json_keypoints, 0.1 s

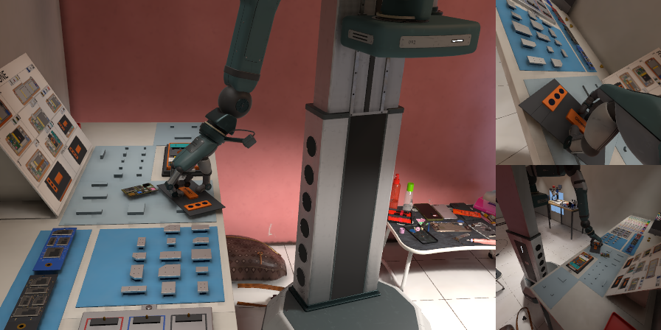R 145 -567 7, -5 -3 -100, 20 -98 2, 16, tips 17 25 106, 17 69 107, 7 43 74. Base. Camera 1192 -837 527, -86 34 -38, 35 94 3
{"arm": {"points": [150.5, -563.7, 126.5, 141.0, -549.6, 6.3, 148.1, -585.2, 7.1], "thumb": [17.3, 24.9, 106.3], "index": [17.0, 69.1, 107.3], "middle": [6.5, 43.4, 74.3]}, "base": [0.0, 0.0, 0.000]}

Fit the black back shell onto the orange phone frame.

{"arm": {"points": [150.4, -563.7, 126.5, 141.4, -551.9, 6.4, 147.6, -582.9, 7.1], "thumb": [17.3, 29.9, 106.3], "index": [17.0, 64.1, 107.3], "middle": [5.7, 43.4, 74.3]}}
